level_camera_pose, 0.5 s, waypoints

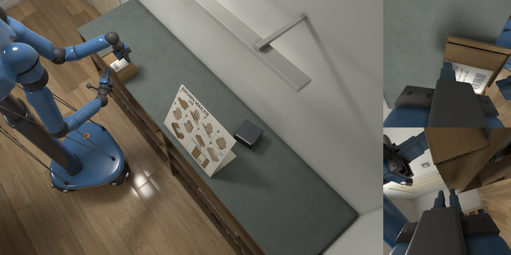R -550 1509 1150, 1 9 100, -11 99 -9, 15. L -426 1498 1227, 19 98 9, -77 20 -61, 0. Base. Camera 1574, -2 89 45, 100 2 0
R362877538501509600489599491015 L394874557519598509423520439000 B500500500

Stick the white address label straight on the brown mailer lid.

R364881539501509600489599491015 L385876550518598508423519439000
